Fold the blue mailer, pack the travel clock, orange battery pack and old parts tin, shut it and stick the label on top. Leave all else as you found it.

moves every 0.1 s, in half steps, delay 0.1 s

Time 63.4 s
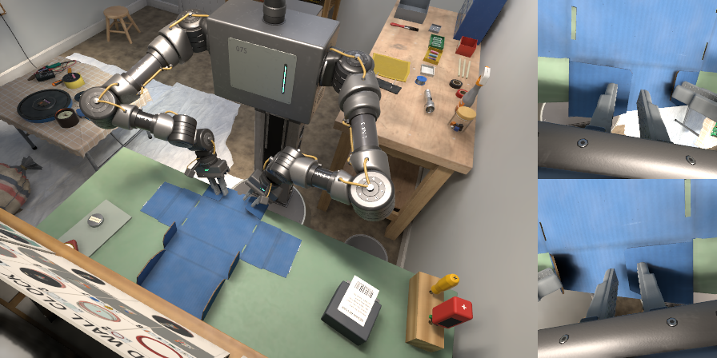C552 R464725405530589465414541530025e382649425 L488722394454589501421459545026e563642349

L492526502
L497514501
hold
hold
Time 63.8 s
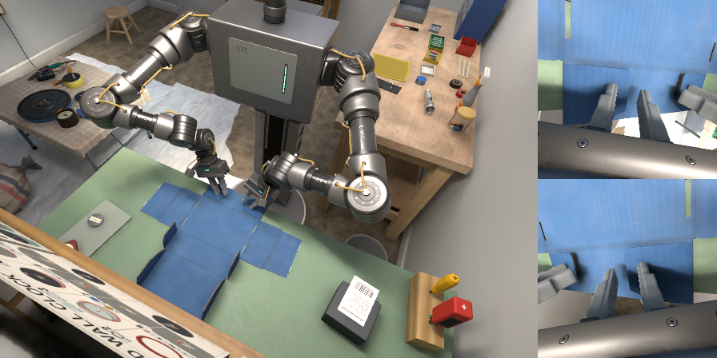C552 R465725405530589465414541530026e382649425 L487725395454589500421459546026e563647350

R503484499 L498464499
R500454500 L501418498502500501503e477416480
R500430500 L508390490e484380480
R499426502 L520396481499500497510
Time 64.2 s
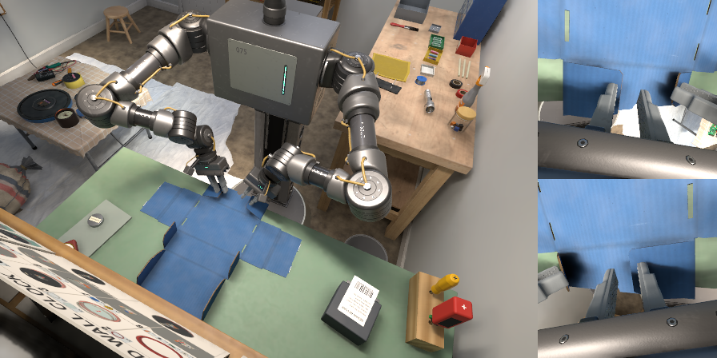C552 R464719405531589466414541530026e382644423 L487715394453588501421458545026e560640348

R496426498 L544432449501500487500
R491432488502500501500 L570472415502498476509
R480456466511500506500e496430500 L581498399503498470500
R469482444522502510500e497442501 L582504397503498470508
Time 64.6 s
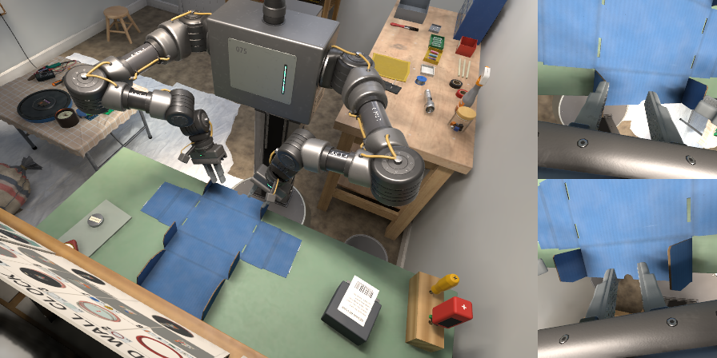C552 R463705403530589466414541530026e383628419 L498703382464593501417467545045e568621347

R460498432526502510500 L583506395503496470500
R455506432526502510500 L582508397502496471507e547474510
R455510432525502512500 L581508399502498471500e526476507
R461510435524502511500 L577508406503498474500e513482505
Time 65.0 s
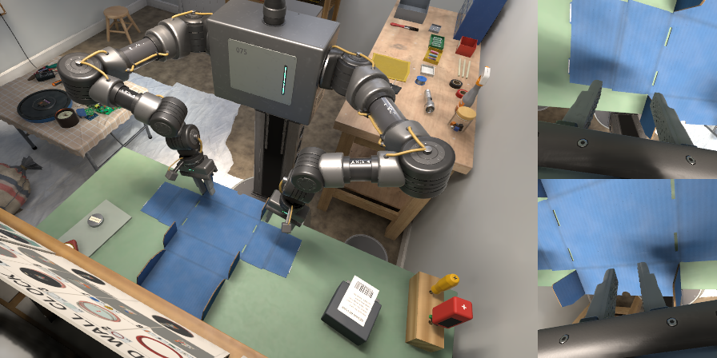C552 R455705390523596483412528538026e383619419 L514705360483599502411484543060e581615349

R477508460515502506500 L552506439501498482500
R492504486 L520502477
hold
hold
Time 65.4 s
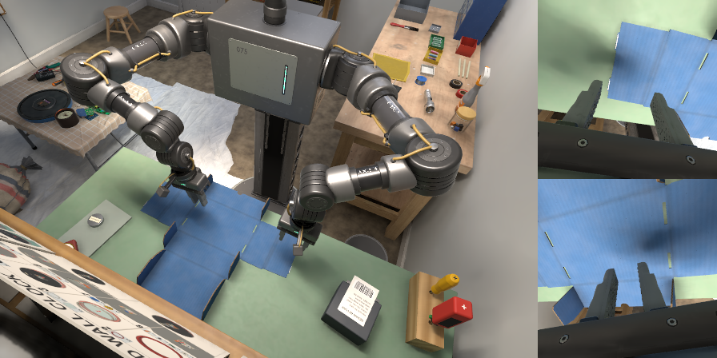C552 R450706383519598492411521541026e386617416 L523706349494600503409493542060e583612350

hold
hold
L501502498
R499502497 L499504497
